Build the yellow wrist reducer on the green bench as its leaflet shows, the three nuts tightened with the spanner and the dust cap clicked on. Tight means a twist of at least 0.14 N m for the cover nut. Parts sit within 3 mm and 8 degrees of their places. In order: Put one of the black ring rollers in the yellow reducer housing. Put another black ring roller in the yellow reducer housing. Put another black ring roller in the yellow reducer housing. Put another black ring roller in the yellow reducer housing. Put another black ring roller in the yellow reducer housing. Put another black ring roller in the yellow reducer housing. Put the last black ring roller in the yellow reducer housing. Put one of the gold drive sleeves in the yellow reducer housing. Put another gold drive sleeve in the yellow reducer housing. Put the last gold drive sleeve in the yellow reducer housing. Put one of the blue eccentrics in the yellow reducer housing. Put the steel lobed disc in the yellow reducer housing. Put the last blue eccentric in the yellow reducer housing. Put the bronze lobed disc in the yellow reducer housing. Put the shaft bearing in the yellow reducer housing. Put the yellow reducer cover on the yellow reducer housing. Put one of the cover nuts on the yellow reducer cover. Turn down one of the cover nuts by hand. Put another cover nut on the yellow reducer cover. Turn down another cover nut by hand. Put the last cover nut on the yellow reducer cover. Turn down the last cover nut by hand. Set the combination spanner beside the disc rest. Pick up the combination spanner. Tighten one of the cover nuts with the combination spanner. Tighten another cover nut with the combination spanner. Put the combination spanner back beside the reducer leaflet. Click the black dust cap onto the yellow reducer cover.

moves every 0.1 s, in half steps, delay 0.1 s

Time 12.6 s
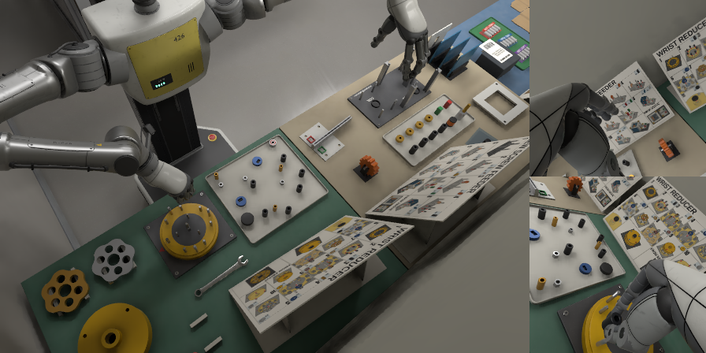C562 R445731357500600500593500464004t516536634i517564635m507549568r489546560e349641344 L578658418500600500440500580104t509510633i525388635m507387635r489387631e565660510

R488536488t500513496
R497526498t500513496
R497508501t500513496
Rt500513496
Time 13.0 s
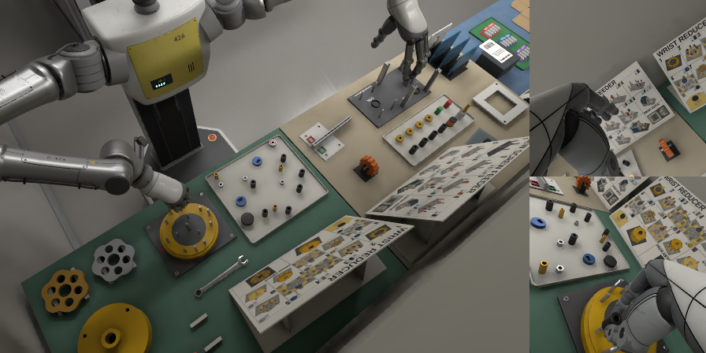C562 R443737354500600501595500469004t516536634i517564635m507549568r489546560e344645344 L578658418500600500440500580104t509510633i525388635m507387635r489387631e565660510

Rt500513496
R499500502t500513496
R500504500t500513496
R500508500t500513496
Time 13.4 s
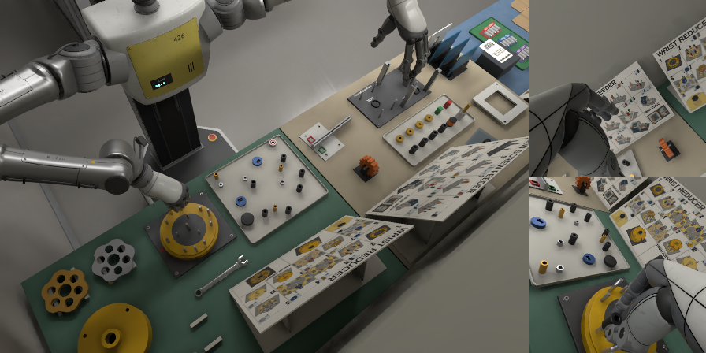C562 R443737354500600500595500469004t516536634i517564635m507549568r489546560e344645344 L578658418500600500440500580104t509510633i525388635m507387635r489387631e565660510

R499510502t500513496
R498510503t500513496
R497510501t500513496
R497510501t500513496
